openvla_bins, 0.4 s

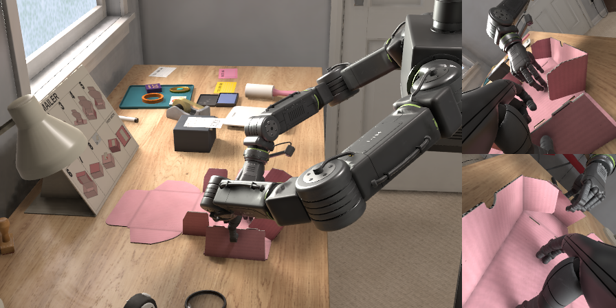R 57 136 1647, 1 91 42, -36 39 -85, 68, tips 13 -1 105, 20 80 105, 5 80 105, -8 34 56, -18 33 50. L 13 173 1480, 4 82 57, -12 57 -81, 26, tips 14 -13 90, 13 -66 92, 6 -37 62, -8 -34 56, -18 -33 50. Base. Camera 1590, -2 -90 -43

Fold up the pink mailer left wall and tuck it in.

128 128 128 128 128 128 216 128 127 127 128 128 128 128 128 128 128 128 128 128 128 128 126 133 115 113 125 130 79 130 127 128 128 128 128 128 128 128 128 128 128 128 128 128 128 128 128
